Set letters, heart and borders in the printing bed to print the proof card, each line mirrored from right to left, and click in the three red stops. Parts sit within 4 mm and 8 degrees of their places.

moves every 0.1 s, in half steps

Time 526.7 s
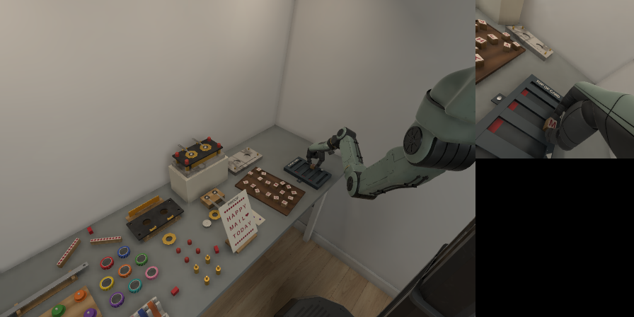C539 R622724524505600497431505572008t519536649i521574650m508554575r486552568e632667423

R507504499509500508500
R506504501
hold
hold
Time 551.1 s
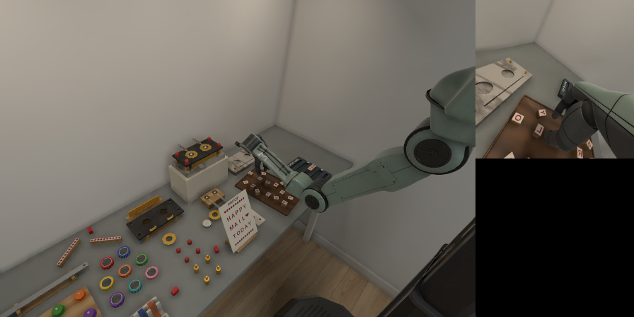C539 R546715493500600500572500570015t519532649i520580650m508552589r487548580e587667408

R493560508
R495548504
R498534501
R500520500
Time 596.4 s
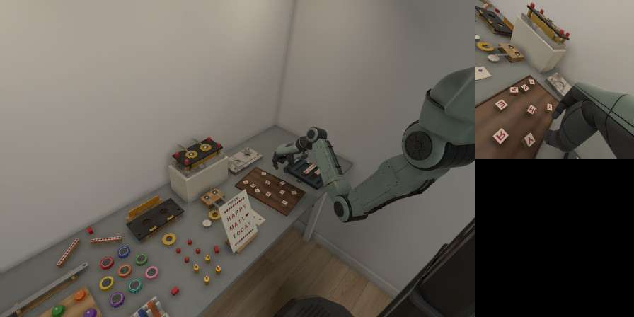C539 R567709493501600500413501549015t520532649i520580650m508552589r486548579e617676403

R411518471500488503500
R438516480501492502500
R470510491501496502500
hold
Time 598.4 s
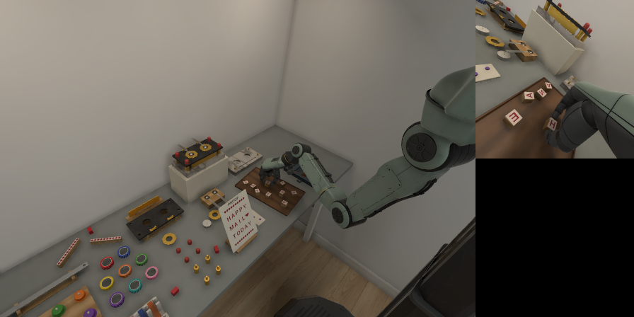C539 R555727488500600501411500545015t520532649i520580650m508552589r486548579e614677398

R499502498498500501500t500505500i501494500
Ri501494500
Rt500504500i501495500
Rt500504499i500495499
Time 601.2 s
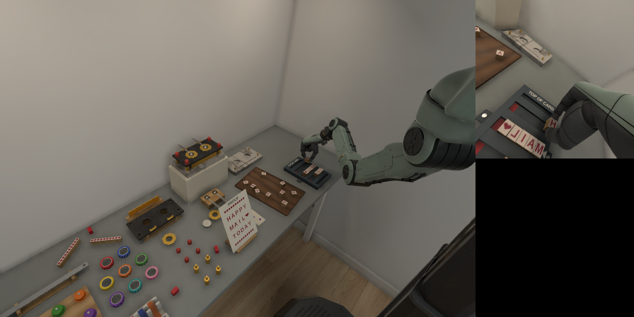C539 R614718531507599493429510569008t519537649i521575650m509554576r486551568e629660432

R498516501500502500500
R497530500500506500500
R497526500
R498514501
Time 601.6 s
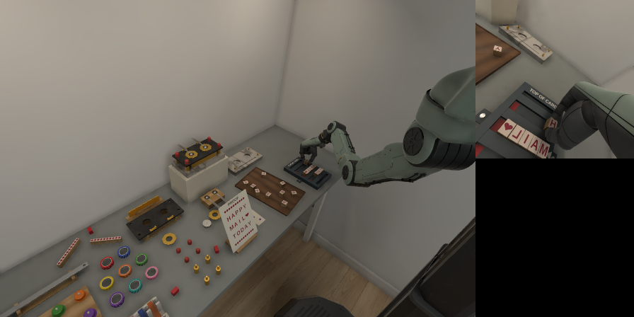C539 R614723532507599492431511571008t519537649i521575650m509554576r486551568e629660432

hold
R497502502
R498502501507500505500
R503504498510500510500
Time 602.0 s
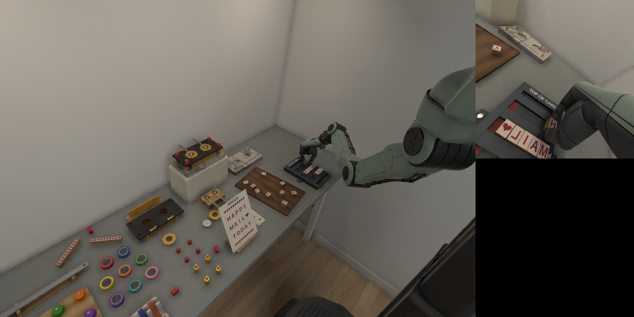C539 R614724532505600495430507572008t519536649i521574650m509554576r486551568e629660431

R506504498510500510500
R507506499509500508500
hold
R503502500
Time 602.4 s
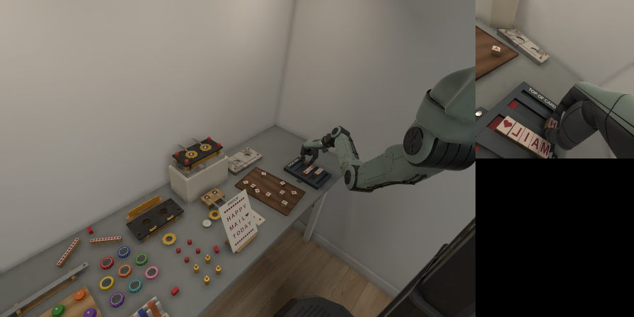C539 R615725532500600500430500572008t519536649i521574650m509554576r486551568e631663428

hold
hold
hold
Rt501508498i501493498r500501500
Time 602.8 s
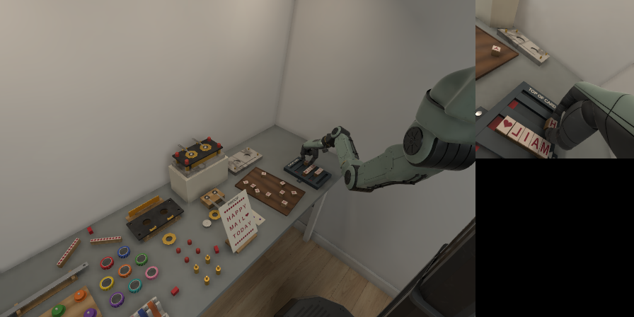C539 R615725532500600500430500572008t519536649i521574650m509554576r486551568e631663428

R500502500t500499500i500499500r500500501
Ri500501500r500499500
hold
Rt501500500i500501500r500500499
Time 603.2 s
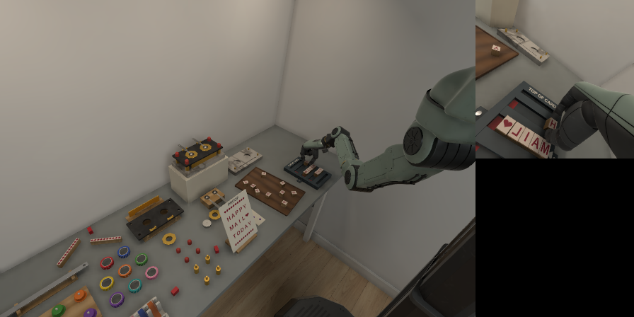C539 R615725532500600500430500572011t519535649i521576651m509554576r486550568e631663428

Rt500499500i500501500
Rt500496500i499504500
Rt500496500
Rt500498500m500499502r500499502
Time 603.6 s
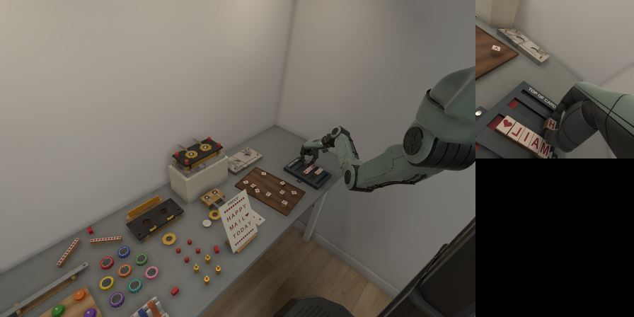C539 R615725532500600500430500572015t519532649i520580651m509554576r486550567e631663428

Rt500498500
R499496498r500500502
R499474498t500498500
R499448498498502501500
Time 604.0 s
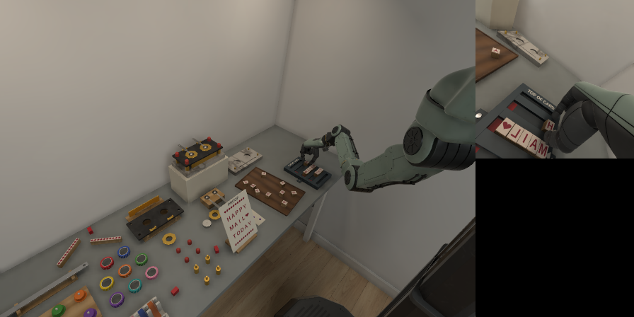C539 R615721532500600500431500572017t519531649i520580651m509553578r486550570e631663428

R486422496497508500500t500501500m500500502r500499503
R471408490497518500500m500500506r500499506
R454424483493530498500m500500505r500499507
R439452477490538497500r500499506
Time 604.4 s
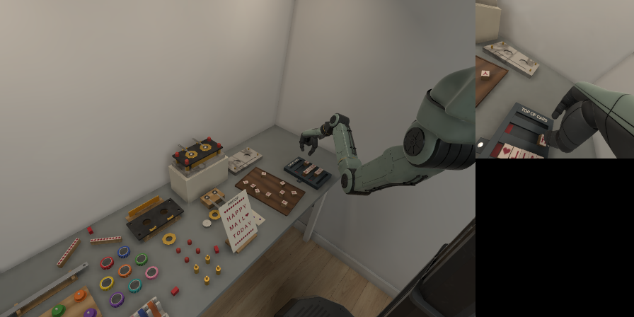C539 R607704529501600497444503583015t519532649i520580651m509552583r487549576e627665426

R432476475490542497500m499500503
R432490472490544497500r500500502
R431496471492546496500i500500499m500500503
R431500468493546498500m500500503r500500501
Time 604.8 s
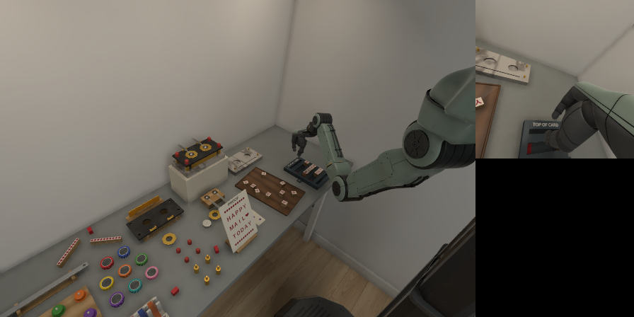C539 R592702523500600490475510596015t519532649i520580650m508552586r487548579e618668420

R430502466496546498500
R429504465496546498500m500500503
R429504465498548497500
R430504464499548498500
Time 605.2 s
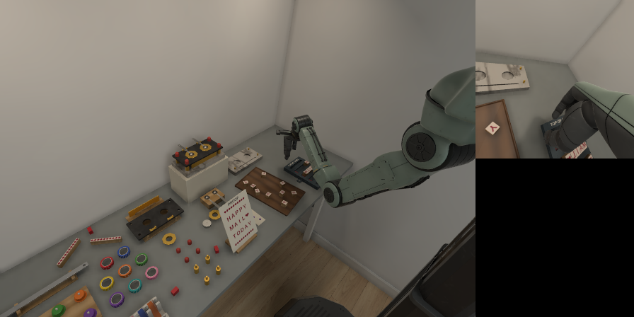C539 R577703515498599489511512599015t519532649i520581650m508552590r487548580e609670415

R430504461502548499500
R431504458503548500500
R430506456504548499500
R428506455504548499500
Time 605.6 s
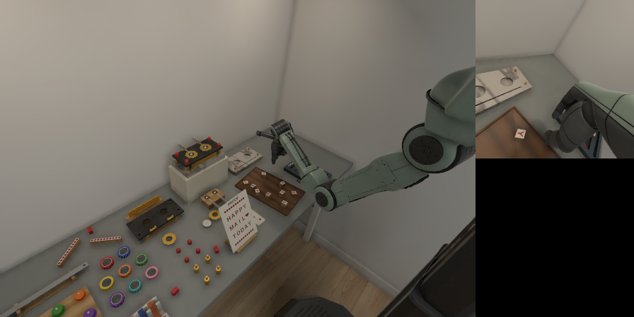C539 R561704505495600493546509588015t519532649i520581650m508552590r487548580e599669411

R430504454507548499500
R431506452508548501500
R433508451510546503500
R433506451511546501500
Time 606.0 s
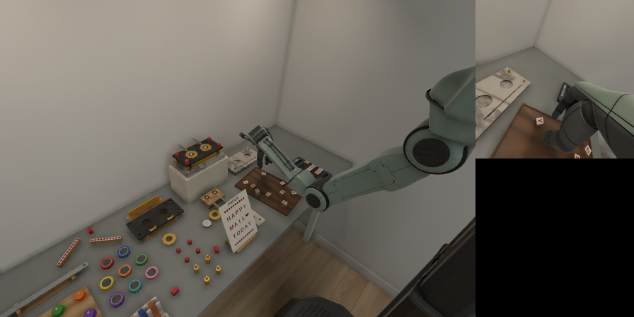C539 R546705495493600503575503566015t519532649i520581650m508552590r487548580e588667409

R435508450512546503500
R436512451512544503500
R443518454511540504500
R449522459511536504500
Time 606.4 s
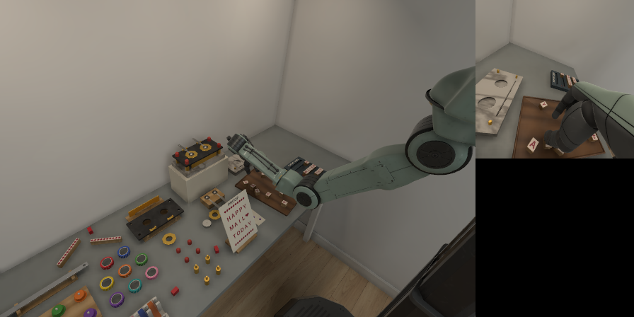C539 R532708485494599515592500539015t519532649i520581650m508552590r487548580e577662407

R461526467508526504500
R474522477505516503500
R488512489502508503500
R498504497
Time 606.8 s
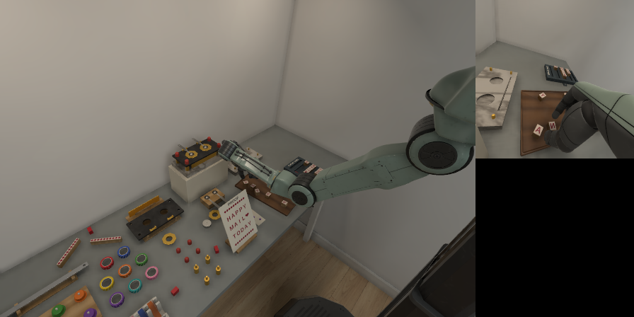C539 R527712481494598520596500528015t519532649i520581650m508552590r487548580e572659406

R500502500500500500500
hold
hold
R497528515
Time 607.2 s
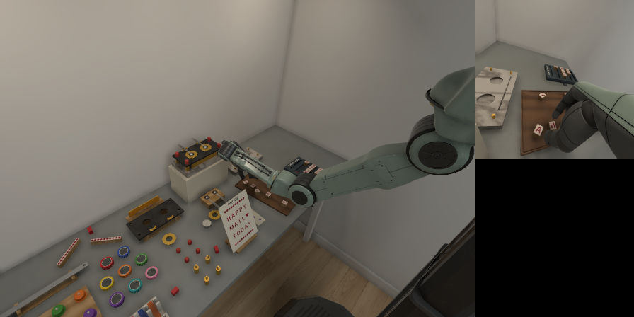C539 R527713482494598521596500529015t519532649i520581650m508552590r487548580e572659406

R494556528498500501500
R494560525
R495550517
R498534507500500500500
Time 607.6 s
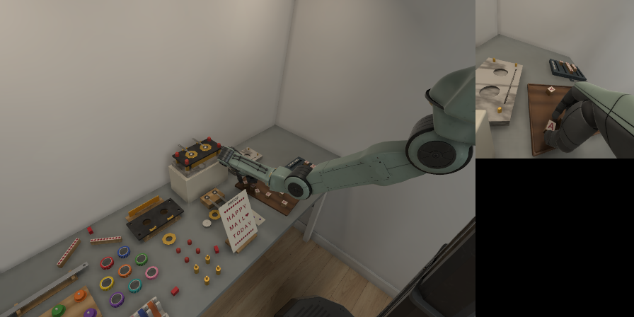C539 R526725486494598520596500528015t519532649i520581650m508552590r487548580e569655411

R500520500
hold
R500502500
hold
hold
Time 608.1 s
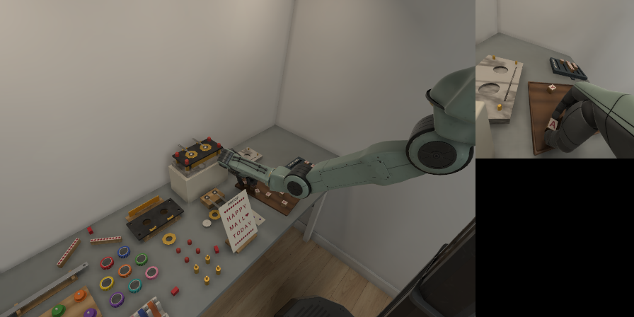C539 R526727486494598520596500528015t519532649i520581650m508552590r487548580e568654411

hold
Rt500503500i500498500
R500502500t500505500i500496500
hold
R500500500t500504500i500496500
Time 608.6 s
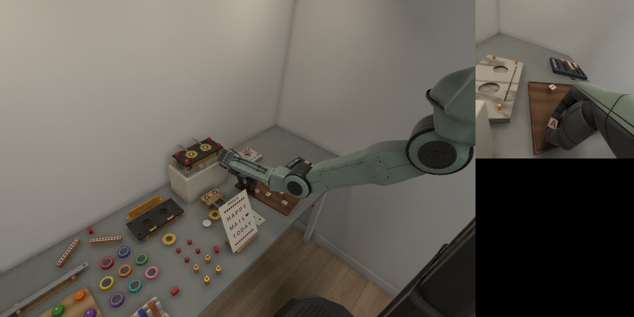C539 R526727486494598520596500528010t519536649i520578650m508552590r487548580e568653411

Rt500504500i500496500
Rt501504499i501496499m500500499r500500499
Rt501509497i501492497m500500496r500500497
R500496500t501513496i502487496r500500496
R500474500m500500496r500500496
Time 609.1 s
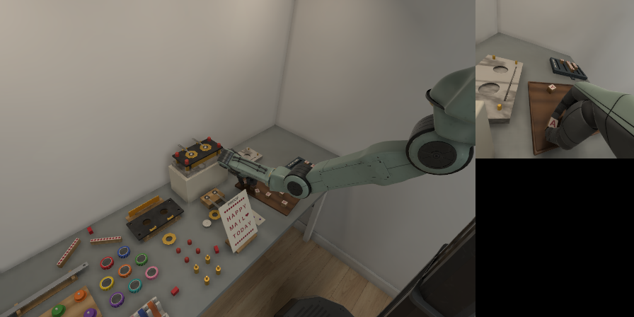C539 R526727486494598520596500528007t520538648i521576650m508552587r487548577e568654411

R501446502m500500496r500500497
R508422507498496501500m500500496r500500497
R516410513494490499500m500500496r500501497
R530420525492480499500
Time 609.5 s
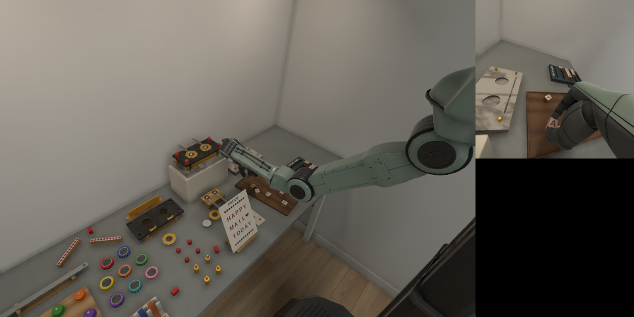C539 R528711487493598518595501532007t519538648i521576650m508552582r487549573e571657410

R546440538487468500500m500500496r500501497
R558464544483460501500
R563482547483456501500m500501497r500501497
R566494547484454502500
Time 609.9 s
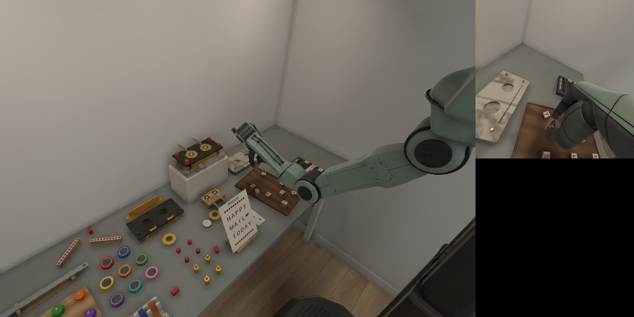C539 R537702495489599505584506553007t519538648i521576650m509553578r487550570e581661413

R569500548485452504500
R570502546487452506500m500501499r500502499
R570502544487450506500
R570502544489450506500
